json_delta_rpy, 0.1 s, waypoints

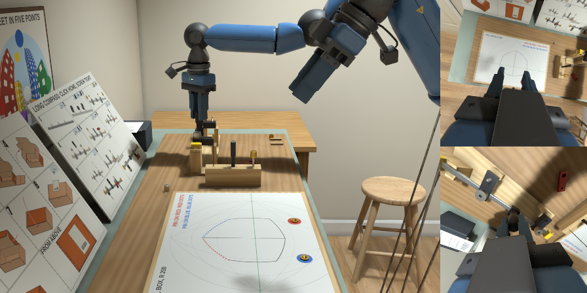R 670 -262 141, 0 1 -100, -73 69 0, 22. L 458 257 320, 59 0 -81, 0 -100 0, 40. Base. Camera 574 1010 475, 3 -95 -32, -100 -3 -1

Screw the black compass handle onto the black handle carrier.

{"right": {"position": {"x": -0.6, "y": -0.2, "z": 0.0}, "rotation": {"roll": 0.0, "pitch": 0.1, "yaw": -16.4}, "grip": 0.00}, "left": {"position": {"x": 0.0, "y": -0.6, "z": 0.2}, "rotation": {"roll": 0.2, "pitch": -0.2, "yaw": -0.4}}}
